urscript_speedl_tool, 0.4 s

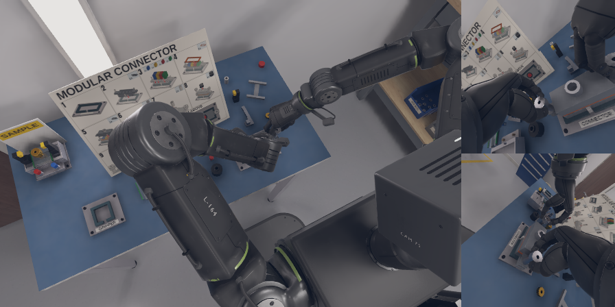R 173 772 366, 1 100 1, -95 1 -30, 17, tips 11 25 104, 21 52 105, 6 56 105, -8 34 48, -18 34 44. L 53 772 310, 0 100 0, 57 0 -82, 18, tips 13 -25 104, 20 -56 105, 5 -55 104, -8 -34 48, -18 -34 43. Base. Camera 1711, 4 94 35, 100 -4 0

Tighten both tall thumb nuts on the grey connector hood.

speedl(in_tool([0.003, 0.001, 0.004, -0.01, 0.00, 0.74]), a=5) # right
rq_move(250) # right
set_thumb([0.002, -0.011, 0.005]) # right
set_index([-0.001, 0.006, 0.000]) # right
set_middle([-0.001, 0.003, 0.001]) # right
set_ring([0.000, 0.003, -0.002]) # right
set_little([0.000, 0.000, 0.000]) # right
speedl(in_tool([-0.002, 0.000, 0.004, 0.00, -0.01, 0.70]), a=5) # left
rq_move(246) # left
set_thumb([0.000, 0.000, 0.000]) # left
set_index([0.000, 0.000, 0.000]) # left
set_middle([0.000, 0.000, 0.000]) # left
set_ring([0.000, -0.002, -0.002]) # left
set_little([-0.001, -0.002, -0.002]) # left
set_base([0.000, 0.000, 0.000])
